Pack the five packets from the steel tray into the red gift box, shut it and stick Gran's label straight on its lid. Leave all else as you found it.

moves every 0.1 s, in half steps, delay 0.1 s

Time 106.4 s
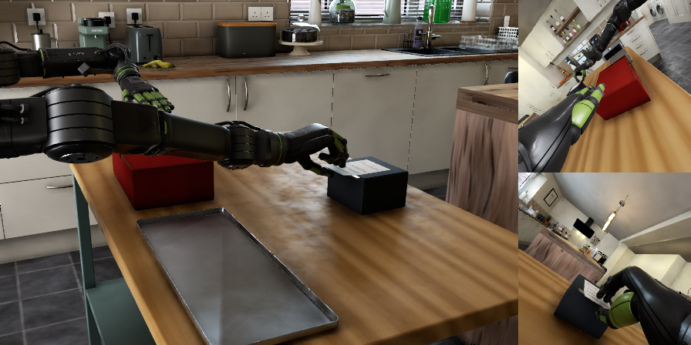C517 R538577503563571531564430531011t515534625i524559626m506560625r490540566l479539560e442539425 L428579586519595475444531576030t555396575i527357597m504347602r482355597l460378587e346541580

Rt500505500i500494500m500495500
R498498496t500505500i500494500m500495500
Rt500501500i499498500m500495500
Rt501509497i498494498m500497498
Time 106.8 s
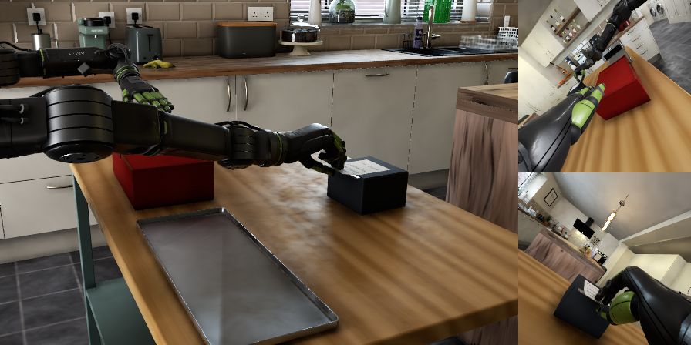C517 R538577502563571531564430531002t515537625i525554627m506555626r490540566l479539560e442539425 L428579586519595475444531576030t555396575i527357597m504347602r482355597l461378587e346541580

Rt503527488i496486494m499490494r500500497l500500498 Ll499498497
Rt506541476i495479489m498483488l501500497
Rt506542474i494477488m498480487r500500497
Rt506538476i494476487m498479486r500500497l501501497
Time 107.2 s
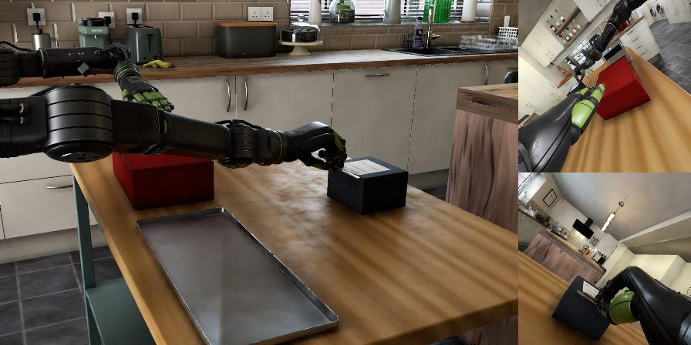C517 R538576503564570531563429531000t515543623i523553626m507554625r490540563l479539557e442539425 L428579586519595475444531576030t555396575i527357597m504347602r482355597l460378587e346541580

Rt506537477r500500497
Rl500500498
Rr500500497l500500498
hold
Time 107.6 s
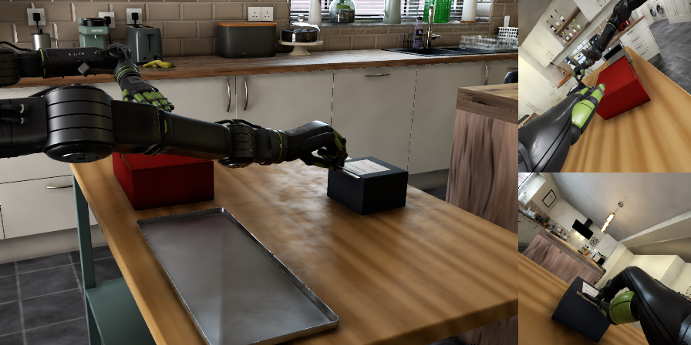C517 R538575503564570532563429530000t515543623i523553626m506554625r490540561l479540555e442539425 L428579586519595475444531576030t555396575i527357597m504347602r482355597l460378587e346541580

R496504495r500501497l500501498
R494488494
R492466493
R489448491t506536478i494476487r500501498l500501498
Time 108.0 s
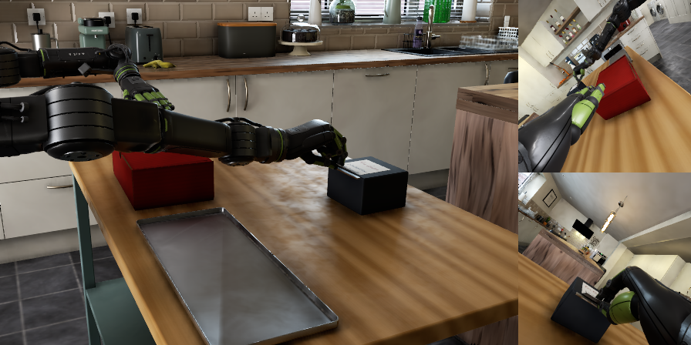C517 R538573503563571531564429531000t515544623i523553626m506553624r490541558l478541553e442537424 L429579586518595475444531576030t555396575i527357597m504347602r482355597l460378587e346541580

R485442489
R481444489
R477446487r499502499
R472446484
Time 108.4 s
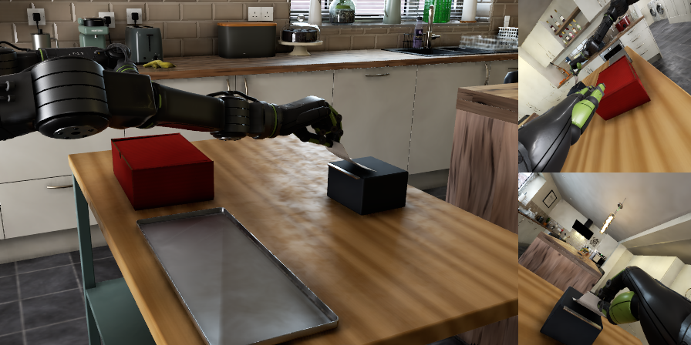C517 R535562501563571531564429531000t515544622i524552626m506553624r490542556l478542551e442530420 L428579586519595475444531576030t555396575i527357597m504347602r482355597l460378587e345541580

R472448484
R481466489
R491486495
hold
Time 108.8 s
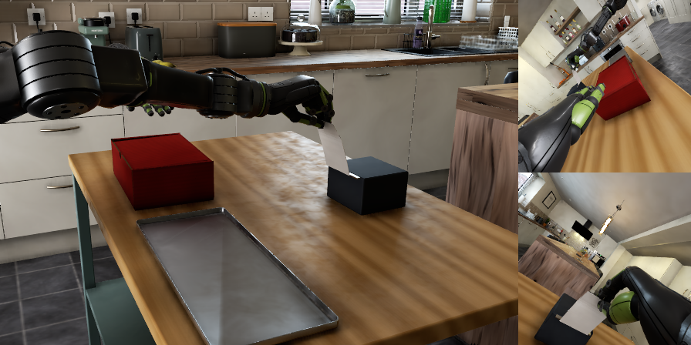C517 R531554499563571531564430531000t515544622i524552626m506553624r490543556l478542551e441522414 L428579586519595475444531576030t555396575i527357597m504347602r482355597l460378587e346541580

hold
R460492514t505534479
R418486529
R400482537498502499500
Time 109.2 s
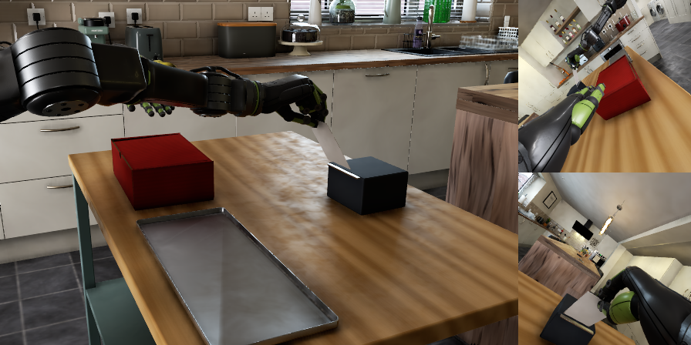C517 R523553502563571531564429531000t515544622i524552626m506553624r490543556l478542551e441519413 L428579586518595475444531576030t555396575i527357597m504347602r482355597l460378587e346541580

R402486538
R403486541500502500500e491474520
R404488539e489474526
R405488537500502500500e487476530
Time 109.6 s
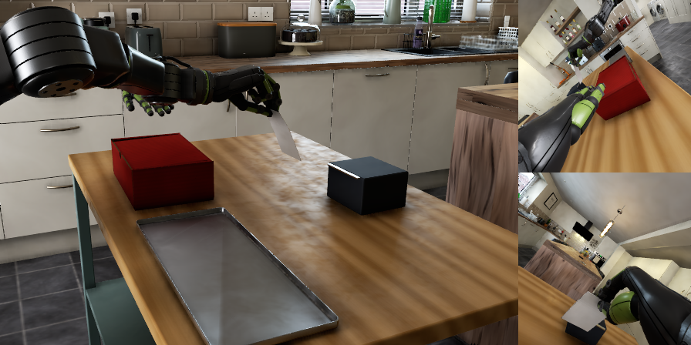C517 R502550511564571530564429530000t515544622i524552626m506553624r490543556l478542551e439514416 L428579586519595475444531576030t555396575i527357597m504347602r482355597l460378586e346541580

R406494535e488482537 Ll500499498
R405494537500502500500e485480542 Ll500498497
R403498536 Ll500498498
R403500536499502502500
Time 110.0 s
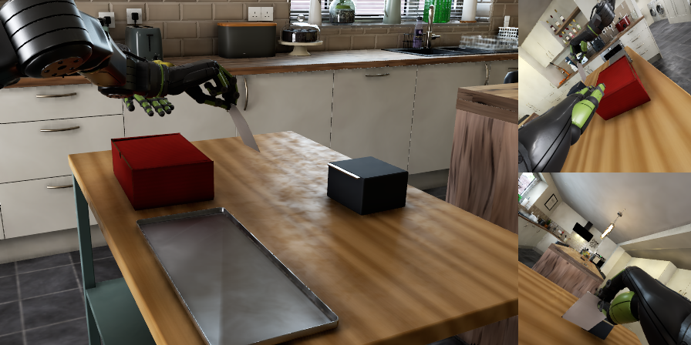C517 R481550519564571529564429529000t515544622i524552626m506553624r490543556l478542551e436509424 L428579586519595475444531576030t555396575i527357597m504347602r482355597l461378587e346541580

R406500536e480490555 Ll499498497
R407502537500502500500e476490562 Ll499498497
R406504536e474494566
R405506537500502500500e471500566 Ll500499498
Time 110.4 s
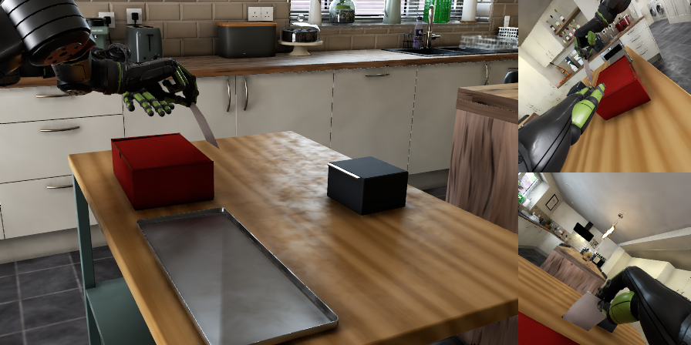C517 R464550527565571528565429528000t515544622i524552626m506553624r490543556l478542551e432508433 L428579586519595475444531576030t555396575i527357597m504347602r482355597l460377586e346541580

R411506534e469502565
R445502519500502500500
R481498505t505533480i493476486
hold
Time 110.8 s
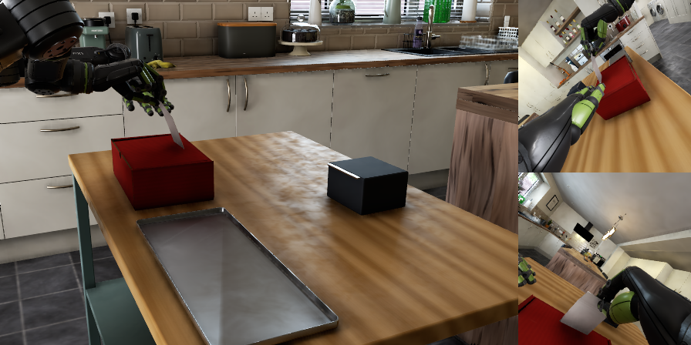C517 R448551533565571528565429528000t515544622i524552626m506553624r490543556l478542551e426507445 L428579587519595475444531576030t555396575i527357597m504347602r482355597l461378587e346541580

hold
hold
hold
R498496496
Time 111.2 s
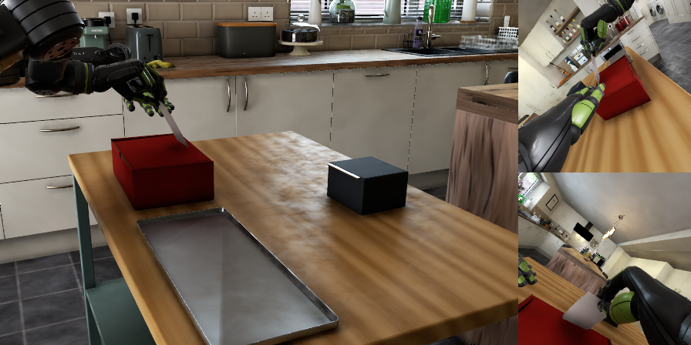C517 R449551533565571528565429528000t515544623i524552625m506553624r490543556l478542551e426507445 L428579586519595475444531576030t555396575i527357597m504347602r482355597l461378587e346541580

R498496496
hold
hold
R502502497502508501500 L499498490
R503508495505514503500e504528516 L500498484
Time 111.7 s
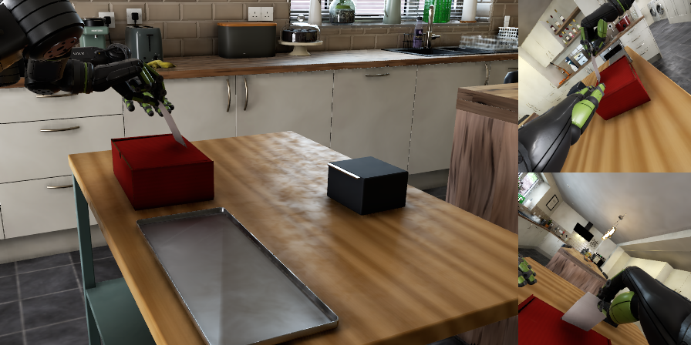C517 R449551533565571527565429527000t515544623i524552625m506553624r490543556l478542551e426508445 L428579586519595475444531576030t555396575i527357597m504347602r482355597l461378587e345541580

R497518494e512540511 L502496476
R492526491e511534509 L510496467
R482530487501500498500e509532508 L517496454
R474528485503500495500e510540510 L520498445
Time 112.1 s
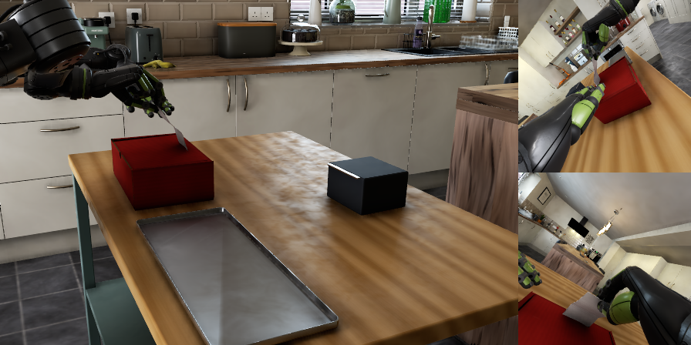C517 R448556532566571525568430522000t514543623i524551625m506553624r490543556l478542551e429515447 L430579581519595475444531576030t555396575i527357597m504347602r482355597l461378587e344540581

R470530485504500493500e511552513 L524502435
R473530487502500492500e509550512 L528504428
R478532490503500490500e505552515 L529512422500502500500
R483530490505500487500t504526487i495483491m499485491e504552514 L530520425
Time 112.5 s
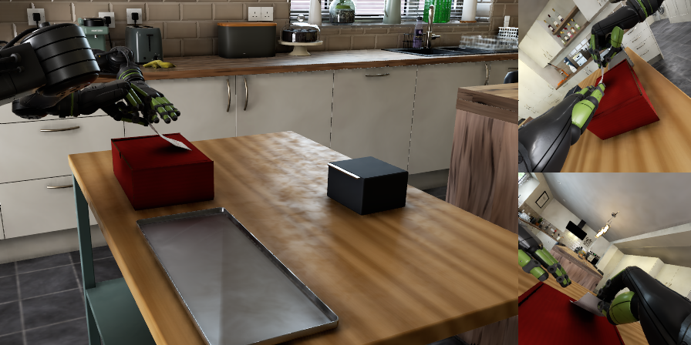C517 R442563529569567527564426521000t514543623i524551625m506553624r490543556l478542551e431525449 L436580567518595475444531577030t555396575i527357597m504347602r482355597l460378587e345541580

R486528492504500489500t501509496i498494497m500494497e503546511 L525526436
R490526494505500491500t500499500i500501500m500501500e501540510 L518532453
R493520496505500491500t500497500i500503500m500503500e500534507 L508532474
R498516496503500490500t500495500i500505500m500505500e499528506 L503532488
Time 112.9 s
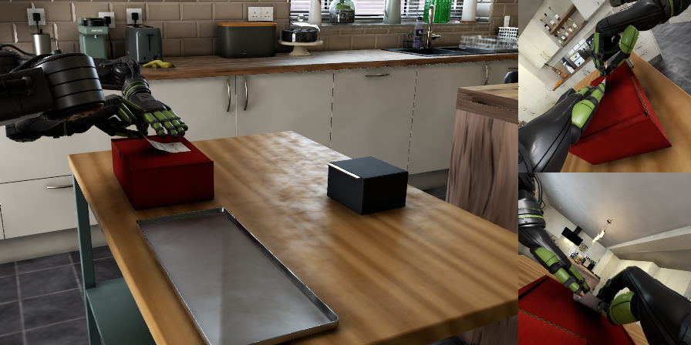C517 R440569528574560529558420518000t514542623i524553625m506554625r490543556l478542551e431534451 L441587555518595475444531577030t555396575i527357597m504347602r482355597l460378587e348543579

R499508497t501491501i501509500m500508500r500498504l500499504e502520501 L499528495
Rt501490501i500507500m500505500r500499504l500499503e499504502 L498524496m500501502
Rt502491502m500503501r500498507l501498506 L499520497m500501502
Rt502493501r500500504l501499503 Lt499499500i500502503m500502503r501502503l500499499
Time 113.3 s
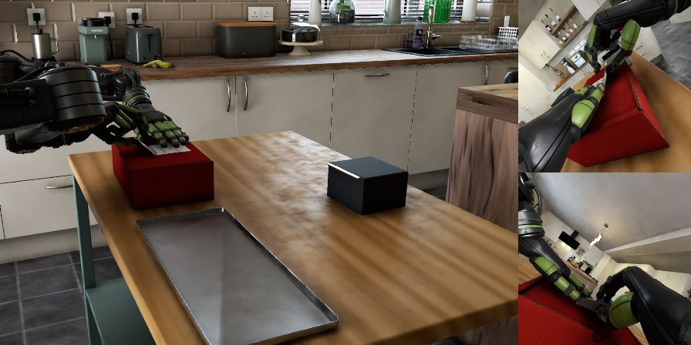C517 R440570528576557529555418517012t514534623i524561625m506561624r490542559l478541554e431536452 L441591555520594474445533576032t555396574i527354594m504343598r482353595l460377586e348546579

Rt502494501r500500504l500500503 L499512497504500505500t501500500i500504504m500504505r501503504
Rt502497501r500500502l500500502 Lm501506507l500499499
Rr500500502 L498512496i500505505m500506507r500505505l499500499
R496498495497490501500t502500501e512508484 L498520499i500504504l499499498
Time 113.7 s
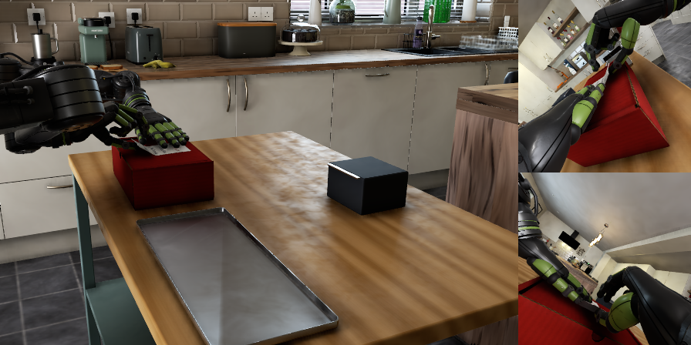C517 R440570528576558529555418517018t514528624i524561625m506562625r490541564l478540558e431536452 L441591555521594473445534576032t556396575i527355594m505344598r482353595l460377585e348547579

R492498493493482500500t502501501r500500501l501500501e520512470 L498528499m500507508r500505505
R487498490493480505500t502503500r500499501e518504469 L498528499i499505507l500500499
R481496489493482508500t501504499 Lt499500500i498506508m499508509r500504505
R475492488495484509500t500504499r500499501 Li498506508m499509510
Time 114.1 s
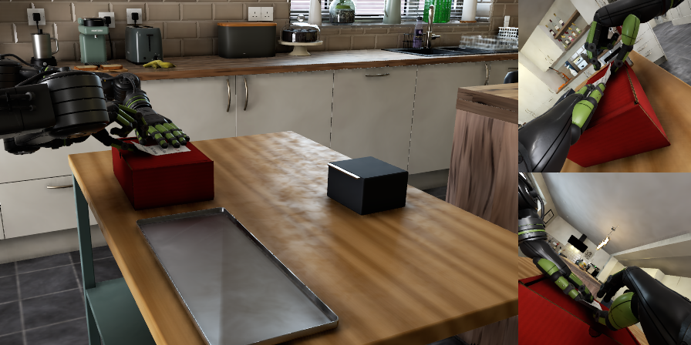C517 R438571527571561535555421527018t517528626i524561625m506562625r490541565l479539559e435537445 L442592554523593471446536576033t556396574i528354593m505343598r483353594l461377585e348548579

R469490486496486511500 Li498507508m499509510r499505506
R469490486495486513500t499503499 Li497507508m497509511r498506507l498500499
R471490486493486512500t499503499 Li496508509m496510511l498500498
R485496489495490509500t499501499 Li496507508m495511512r498507507l499500497
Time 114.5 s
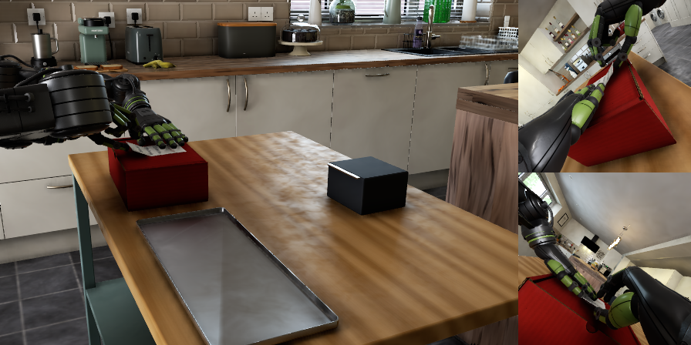C517 R433570526564567539557425535015t516532625i524561625m506562625r490540566l479540559e437536442 L442592554523593471447537576032t555396574i529354594m507344598r484353595l460378586e348548579

R499500497498496503500t499500500 Li496508508m495510511r498507508
Li496508509m495512512r498507508l500499497
Li497508509m495512513l501500500
Li496509510m495513513l501501502
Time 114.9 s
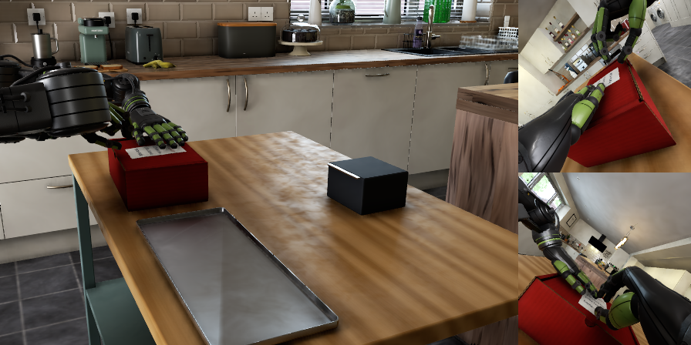C517 R431570525560570540558428539014t515532624i524561625m506562625r490540566l479540559e437535440 L441592554523593471447537576031t555396574i527355595m506344599r483354596l459377583e348548579

Lm495513513r498507508l501502503
Lr498508508l500501502
R506502501 Li497509509m495513513r499507507l500500501
Li497509509m495513513l500499499
Li497509509m495514513r499507507
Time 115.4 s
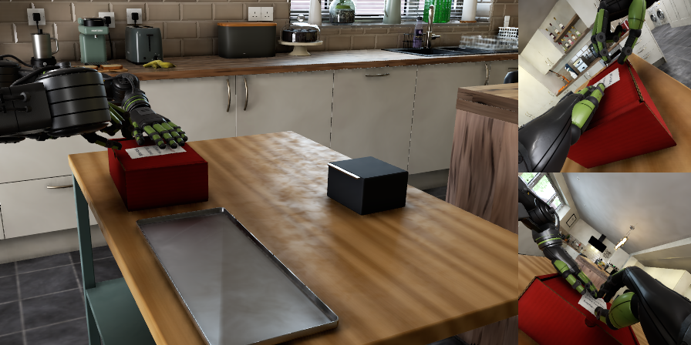C517 R431570525560570540558428539014t515532625i524561625m506562625r490540566l479540559e437535440 L441591553523593471447537576030t555396574i527356596m505346601r482355597l460379586e348548579

Ll500499499
Li497509509m495514513
R495502493499498502500 L499526506
R466510471496494507500e505496491 L491520499
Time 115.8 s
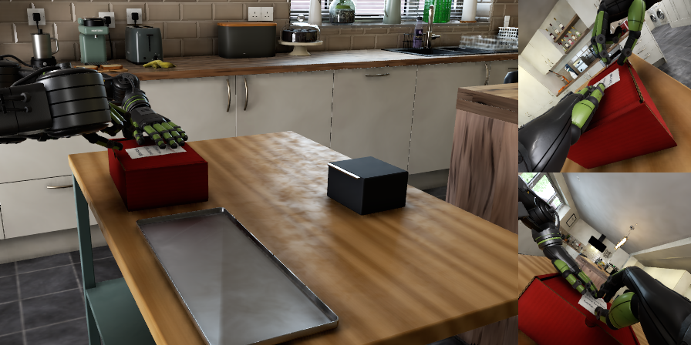C517 R432570525560570540558428539014t515532625i524561625m506562625r490540566l479540559e438535439 L441591553523593471448537576030t555396574i527356597m505346601r482356598l460377585e348548579

R446520453490490513500e504500489 L483514493m495514513
R463538453490486513500e513514470 L481514493
R491552463491486511500e513522461 L478518494m498513512r503504505
R507548476493490508500e514516464 L471518490i501507507r503504504
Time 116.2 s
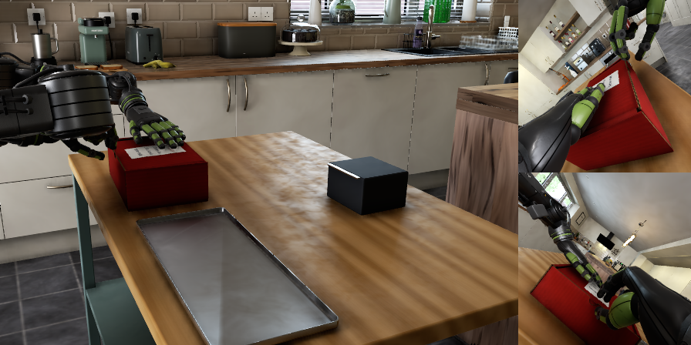C517 R424577516550576540560435548014t515532625i524561625m506562625r490540566l479540559e440537434 L440590552522593472445536575028t555396574i523358598m500348603r478357599l460377585e345547581

R508536486495494504500e510514475 L461520487i502506506r504504504
R504518493e505510487 L452520484m502512512r504504504
Re503504495 L448522482i503505505r504503503
R505510499498502503500 L451520481i504504504m505510511r504503503
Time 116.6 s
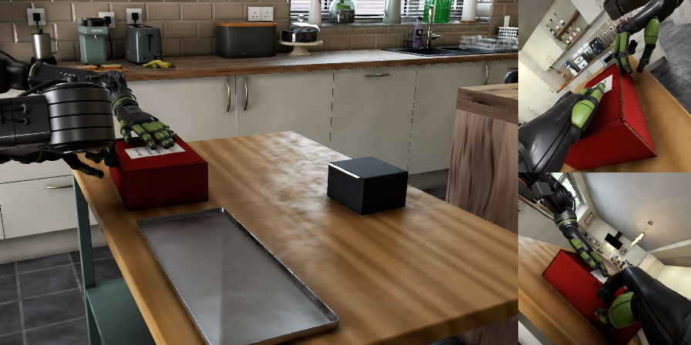C517 R424582514547578541559437551015t515532625i524561625m506563626r490540566l479540559e441539431 L434590550522593472444536575027t555396574i522359599m496349603r481357599l460377585e339546583

L454520480m507510511r503502503
Rm500498500 L457520482i505503503m508510510r503502503
Rm500497500 L463518483i505503503m508511511r502502502
R507504500 L476518489i505503503m507512512
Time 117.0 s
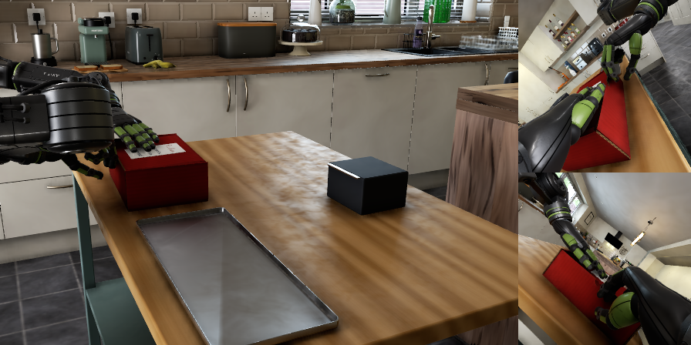C517 R424583514547579540559438552013t515532625i524561625m506560625r490540566l479540559e441539431 L424590546522594472444535575028t555396574i526359599m499348603r484356599l460377585e329544585

Li503502503m508511510r501502502
Rm500503501 L490516494i502502502m508510510
Li501502502m509510509r500502502
Rm500504501 Li501500500m509511510
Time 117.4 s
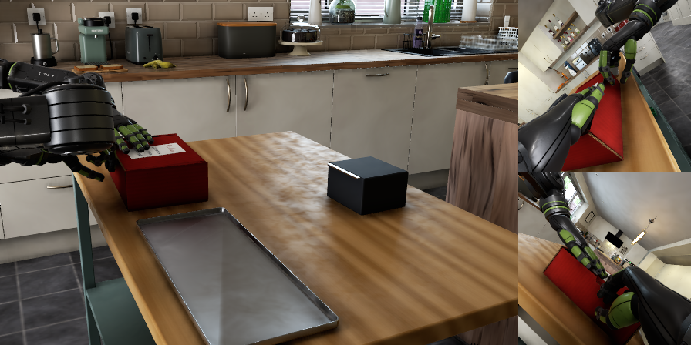C517 R424584514546579540560439552012t515532625i524561625m506558625r490540566l479540559e441539431 L423591546522594472443535575029t555396574i529358599m502347602r484356598l460377585e328544585

R501496498t500494500i500507500m500512501 L493508496i500502502m509511510r500502502
R497488494t500489500i500511501m500519501 L492480502i499502502
R496470491m500521501 L489450512
R504440489i500506500m499518500 L482432538i498499498m503508507r499500500
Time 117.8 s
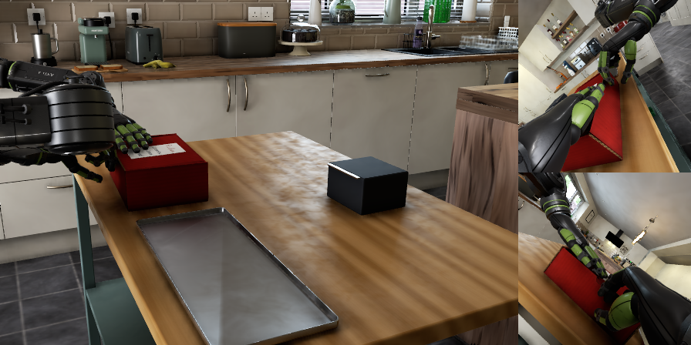C517 R424583513546579540560439552023t515528625i524567625m506564624r490540566l479540559e441539431 L422589546520594473444534575026t555396574i529359600m509350605r483357599l460377585e328543585

R515418486m499510500e508446463 L476432565i499497497m497497497r499498498
R542416487m500497500e509442441 L473444583i499497497m494491492
R563428490m501492501e506450430 L474456589m494491492
R568452491m501492500 L480472574m496494494
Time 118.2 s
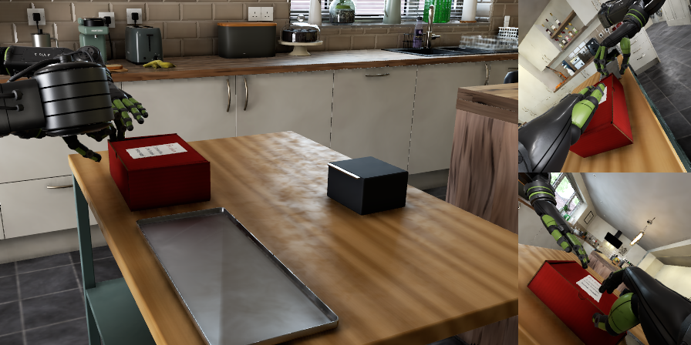C517 R430567511546579540560439552039t515521625i524573625m506579625r490540566l479540559e442527419 L417575561519595475444532577027t555396574i527357597m507351606r482355598l460377585e323538586

R558468492 L484484555m498497497
R553474492m500498500 L486488548
R546478492 L488490541
R526488494 L491494523
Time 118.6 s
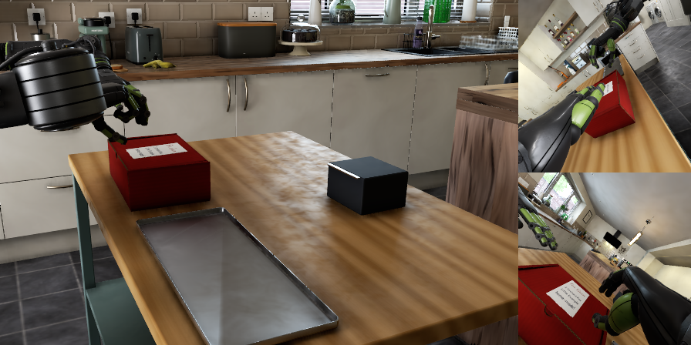C517 R443560510546579540560439552037t515521625i524573625m507573625r490540566l479540559e443525410 L414572574519595474444532577030t555396574i527357597m504346602r482355598l460377585e323538586

hold
R499498497
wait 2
L499496497
R498498496
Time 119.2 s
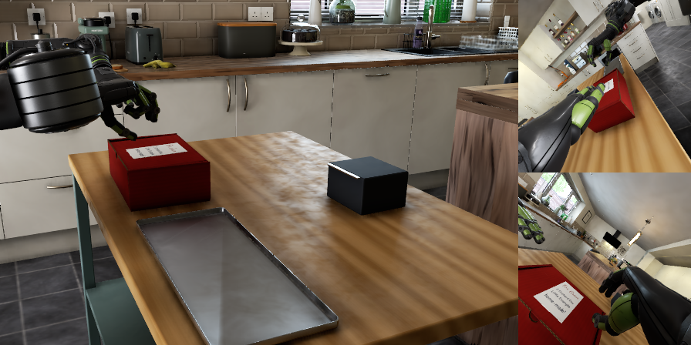C517 R445559510546579540560439552036t515521625i524573625m507572626r490540566l479540559e443525409 L413572576518595475444531577030t555396574i527357597m504346602r482355598l460377585e324538586

R496498495
hold
hold
hold
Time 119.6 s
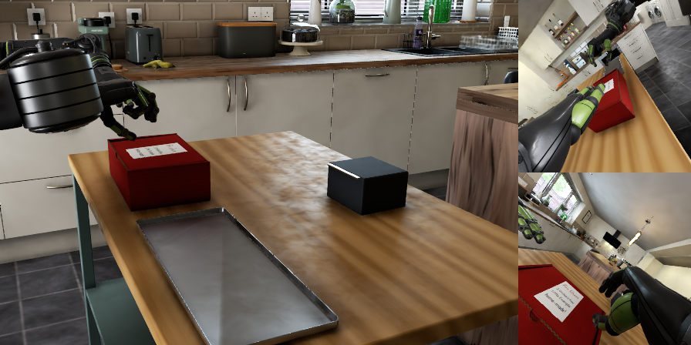C517 R445559509546579540560439552036t515521625i524573625m507572626r490540566l479540559e443525409 L413572576518595475444531577030t555396574i527357597m504346602r482355598l460377585e324538586

hold
hold
hold
hold
